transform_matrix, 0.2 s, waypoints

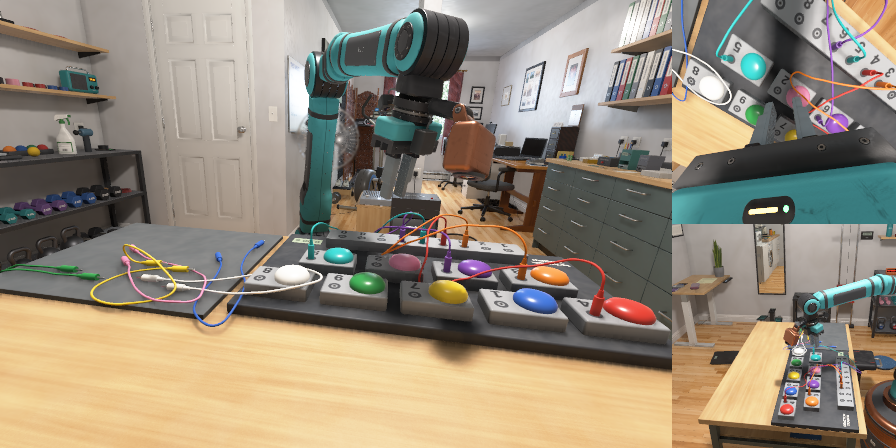R 557 395 184, -11 -18 -98, -86 51 0, 24. Base. Camera 1115 511 289, -89 -35 -29, -38 92 3
matrix: -0.495 -0.862 -0.110 0.557 -0.843 0.507 -0.179 0.395 0.210 0.004 -0.978 0.184; gripper: 0.024
base: 0.000 0.000 0.000

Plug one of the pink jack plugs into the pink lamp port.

matrix: -0.789 -0.612 -0.049 0.570 -0.611 0.791 -0.038 0.328 0.062 0.000 -0.998 0.184
